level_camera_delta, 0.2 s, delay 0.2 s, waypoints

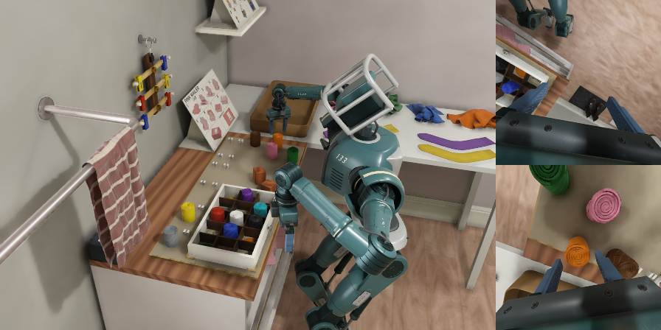R 151 1105 2031, 0 100 -1, -93 0 -37, 61. L 114 920 1055, 1 100 1, 9 1 -100, 110. Base. Camera 1210, 0 54 84, 100 0 0

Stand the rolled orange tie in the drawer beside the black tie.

R500501502501500500500 L500500500499500501500 B500500500
